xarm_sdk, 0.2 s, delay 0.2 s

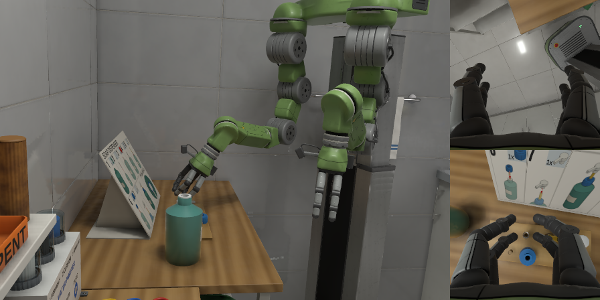R 506 -124 897, 56 -10 -82, -19 -98 -1, 27, tips 19 -22 147, 18 21 147, -18 22 147, -18 -22 147. L 318 351 986, 8 0 -100, -67 -74 -6, 126, tips 18 74 147, 18 -74 147, -18 -74 147, -18 74 147. Base. Camera 991 1092 1308, -46 -87 -20, -89 46 5
right.set_servo_cartesian([505.9, -124.1, 896.8, -179.7, -34.6, -11.2])
right.set_gripper_position(183)
right.move_thumb(18.6, -21.7, 146.5)
right.move_index(18.4, 21.4, 146.8)
right.move_middle(-18.4, 21.8, 146.7)
right.move_ring(-18.4, -21.6, 146.7)
left.set_servo_cartesian([318.0, 351.2, 986.3, -176.8, -3.2, -42.2])
left.set_gripper_position(850)
left.move_thumb(18.4, 74.0, 146.6)
left.move_index(18.4, -74.1, 146.5)
left.move_middle(-18.4, -74.1, 146.5)
left.move_ring(-18.4, 74.1, 146.5)
base.move(0.0, 0.0, 0.0)

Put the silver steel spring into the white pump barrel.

right.set_servo_cartesian([506.6, -124.2, 862.3, -179.6, -34.6, -11.1])
right.set_gripper_position(176)
right.move_thumb(18.6, -20.3, 146.5)
right.move_index(18.4, 20.0, 146.8)
right.move_middle(-18.4, 20.3, 146.7)
right.move_ring(-18.4, -20.1, 146.7)
left.set_servo_cartesian([318.0, 351.1, 986.3, -176.8, -3.3, -42.2])
base.move(0.0, -0.1, 0.0)
